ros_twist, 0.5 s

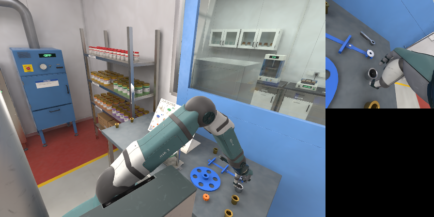R -90 -604 59, 0 0 -100, -26 -96 0, 36, tips 15 12 124, 15 82 126, 7 43 74. Base. Camera -281 113 729, 71 -58 -40, -62 -78 5

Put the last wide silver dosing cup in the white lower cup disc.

twist: {linear: {x: 0.000, y: 0.000, z: -0.040}, angular: {x: 0.00, y: 0.00, z: 0.00}}
gripper: {position: 0.029}
thumb: {thumb_x: 0.000, thumb_y: 0.010, thumb_z: 0.000}
index: {index_x: 0.000, index_y: -0.012, index_z: 0.000}
middle: {middle_x: 0.000, middle_y: 0.000, middle_z: 0.000}
cmd_vel: {linear: {x: 0.000, y: 0.000}, angular: {z: 0.000}}
